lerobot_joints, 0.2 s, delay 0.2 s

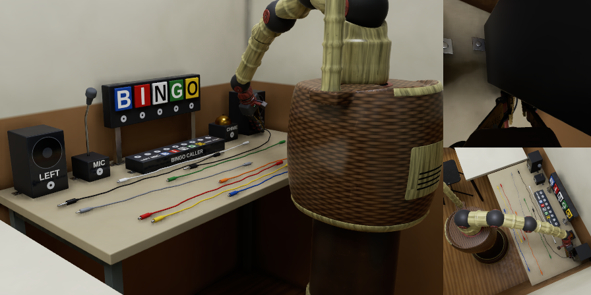R joints 19 75 24 36 -60 37 18, 798 -407 819, 17 -60 -78, 13 -77 62, 12. Torso joints 392. Base. Camera -696 1089 1308, 73 -62 -27, -65 -76 0
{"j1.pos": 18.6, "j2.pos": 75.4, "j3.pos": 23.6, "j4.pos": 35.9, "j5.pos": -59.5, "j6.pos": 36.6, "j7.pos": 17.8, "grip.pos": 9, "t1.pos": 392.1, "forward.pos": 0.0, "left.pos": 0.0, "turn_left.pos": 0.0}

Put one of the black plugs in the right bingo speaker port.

{"j1.pos": 18.6, "j2.pos": 75.5, "j3.pos": 23.3, "j4.pos": 36.1, "j5.pos": -58.9, "j6.pos": 36.9, "j7.pos": 17.1, "grip.pos": 17, "t1.pos": 392.2, "forward.pos": -0.1, "left.pos": -0.1, "turn_left.pos": 0.0}
